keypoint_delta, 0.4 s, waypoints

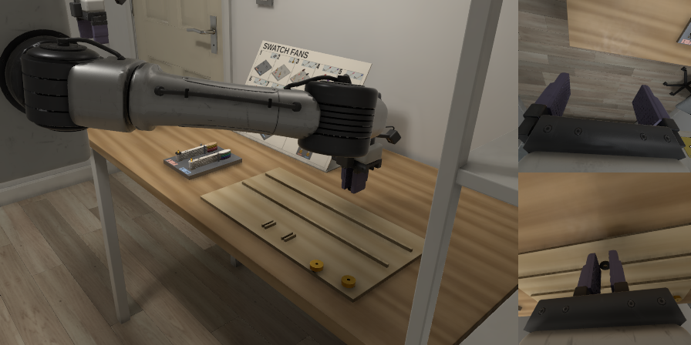R 211 474 915, 0 100 0, 64 0 -77, 16. L -460 234 1339, 0 100 0, 63 0 -78, 94. Base. Camera 538, 0 44 90, 100 0 0

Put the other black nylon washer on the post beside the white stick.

R368497566503500496497500503 L500500500499499501499499501 B500500500
